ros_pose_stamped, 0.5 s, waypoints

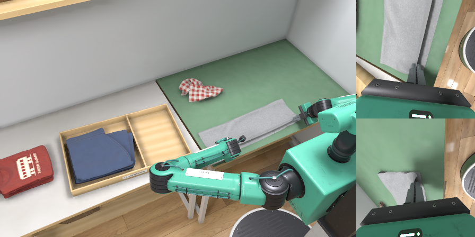R 472 -313 801, 48 13 -86, -87 3 -49, 2. L 461 183 802, 48 -14 -87, -88 -3 -48, 2. Base. Camera -262 820 2166, 57 -30 -76, -45 -89 3
right_pose: {position: {x: 0.4719, y: -0.3134, z: 0.8014}, orientation: {x: -0.683, y: 0.682, z: -0.129, w: 0.226}}
right_gripper: {position: 0.0018}
left_pose: {position: {x: 0.4614, y: 0.1827, z: 0.8023}, orientation: {x: -0.683, y: 0.683, z: -0.226, w: 0.125}}
left_gripper: {position: 0.0018}
base: {forward: 0.0000, left: 0.0000, turn_left: 0.000}

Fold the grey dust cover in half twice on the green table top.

right_pose: {position: {x: 0.4720, y: -0.3135, z: 0.8015}, orientation: {x: -0.685, y: 0.683, z: -0.127, w: 0.220}}
right_gripper: {position: 0.0128}
left_pose: {position: {x: 0.4614, y: 0.1828, z: 0.8024}, orientation: {x: -0.683, y: 0.683, z: -0.226, w: 0.126}}
left_gripper: {position: 0.0127}
base: {forward: -0.0003, left: 0.0000, turn_left: 0.000}
